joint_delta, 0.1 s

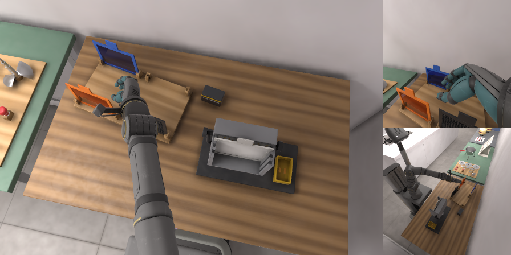R joints -15 6 10 102 22 16 28, 528 274 226, 15 68 -72, 99 -14 7, 20, tips 12 23 105, 18 56 106, 3 56 105. Torso joints 509. Base. Camera 207 1 923, 35 7 -94, 20 -98 0

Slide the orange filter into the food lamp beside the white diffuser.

R305588376410244484805502t500499500i500501500m500502500 B500500500
